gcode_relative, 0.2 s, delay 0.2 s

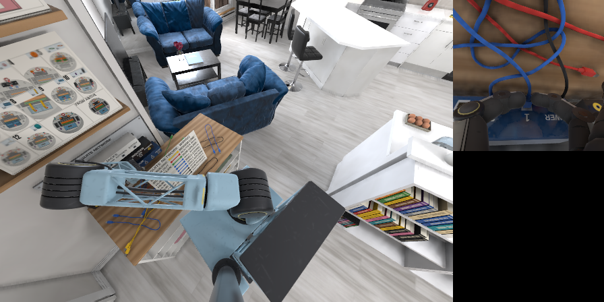R 751 370 877, 43 19 -88, -30 95 6, 7, tips 0 -17 157, 30 123 158, 0 14 161, -30 124 157. Base. Camera -8 157 1899, 41 -35 -84, -65 -76 0

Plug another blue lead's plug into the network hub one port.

G91 G1 X-0.5 Y-0.3 Z0.4 A0.0 B0.0 C0.0 S0.0
